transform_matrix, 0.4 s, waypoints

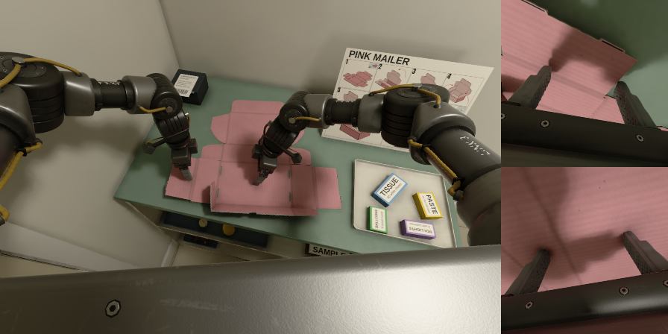R 513 -51 17, 3 31 -95, -100 10 0, 100. L 524 175 44, -5 1 -100, 100 9 -5, 85. Base. Camera 112 -4 728, 50 -3 -87, -6 -100 0
right matrix: -0.091 -0.995 0.030 0.513 -0.945 0.096 0.313 -0.051 -0.314 0.000 -0.949 0.017; gripper: 0.100
left matrix: -0.085 0.995 -0.049 0.524 0.996 0.085 0.005 0.175 0.009 -0.049 -0.999 0.044; gripper: 0.085
base: 0.000 0.000 0.000

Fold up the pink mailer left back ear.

right matrix: -0.097 -0.995 0.035 0.513 -0.946 0.103 0.308 -0.052 -0.310 -0.003 -0.951 0.002
left matrix: -0.088 0.994 -0.063 0.521 0.996 0.088 0.004 0.153 0.010 -0.062 -0.998 0.087; gripper: 0.084
